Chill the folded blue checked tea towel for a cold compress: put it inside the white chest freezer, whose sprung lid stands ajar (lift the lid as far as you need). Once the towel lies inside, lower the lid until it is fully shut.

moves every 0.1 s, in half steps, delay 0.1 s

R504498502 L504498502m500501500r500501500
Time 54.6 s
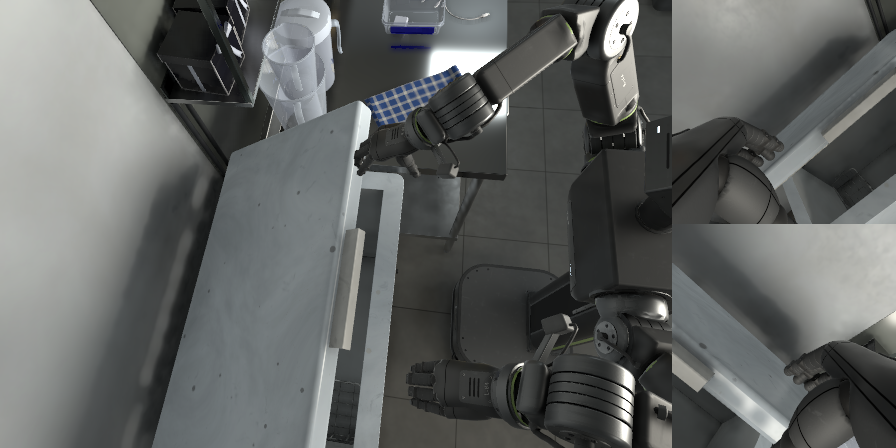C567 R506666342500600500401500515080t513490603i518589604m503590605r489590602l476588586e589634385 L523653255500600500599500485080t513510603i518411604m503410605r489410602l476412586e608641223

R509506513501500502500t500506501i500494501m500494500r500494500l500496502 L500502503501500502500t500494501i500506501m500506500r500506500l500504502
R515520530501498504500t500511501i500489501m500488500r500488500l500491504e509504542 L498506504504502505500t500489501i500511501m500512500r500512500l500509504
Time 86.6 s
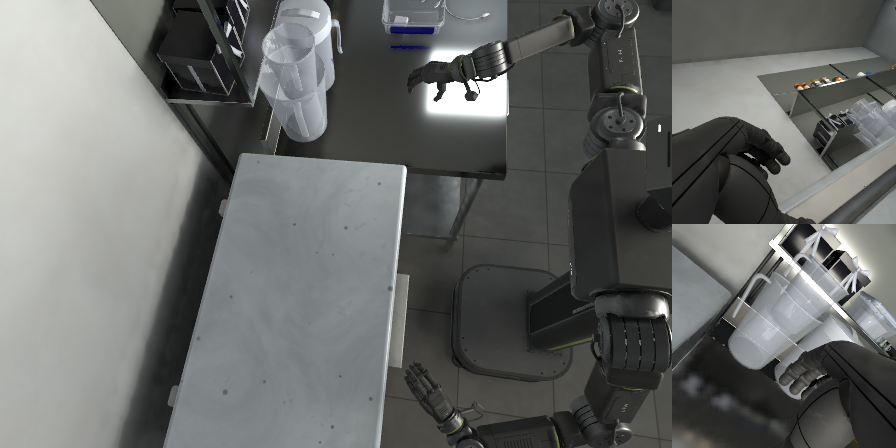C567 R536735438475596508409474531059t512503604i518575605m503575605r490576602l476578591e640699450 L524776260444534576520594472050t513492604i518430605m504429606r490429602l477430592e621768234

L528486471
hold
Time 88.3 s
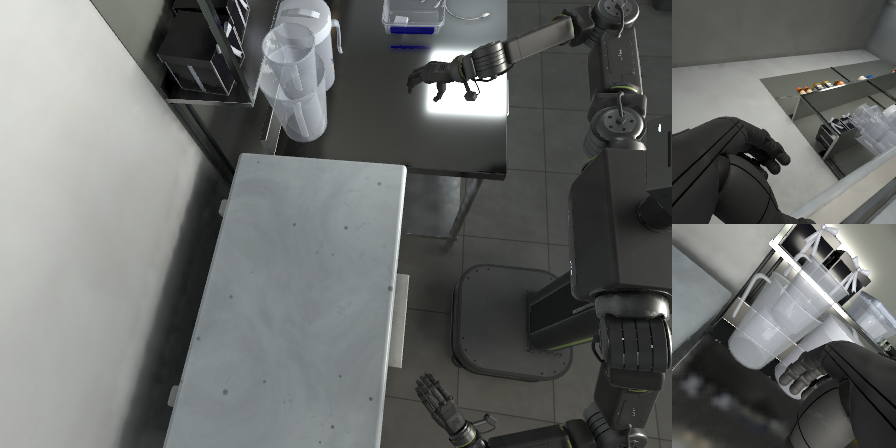C567 R536735438475597508409474531059t512503604i518575605m503575605r490576602l476578591e640699450 L527774257444534576520594472050t513492604i518430605m504429606r490429602l477427592e623766232

done
